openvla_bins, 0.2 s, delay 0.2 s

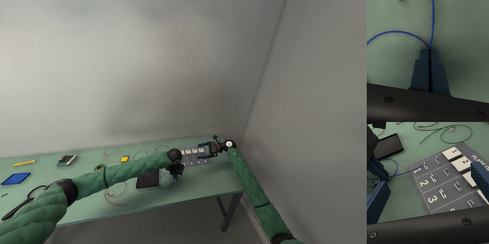R 114 208 876, -93 22 29, 14 -51 85, 110. L -55 361 825, -2 80 60, 94 21 -25, 2. Base. Camera 758, 0 -86 -52

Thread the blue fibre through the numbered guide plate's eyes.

128 128 128 128 128 128 255 127 126 131 128 128 128 9 128 128 128
